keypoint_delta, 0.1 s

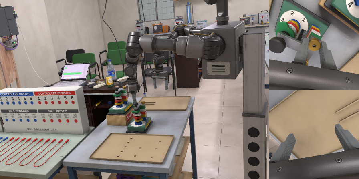R 125 595 2065, 0 100 0, -82 0 58, 86. L -68 583 1767, 0 100 0, 2 0 100, 24. Base. Camera 746, -3 27 96, 99 12 0

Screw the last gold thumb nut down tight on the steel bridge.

R500500500 L500500501512500481487500517 B500500500
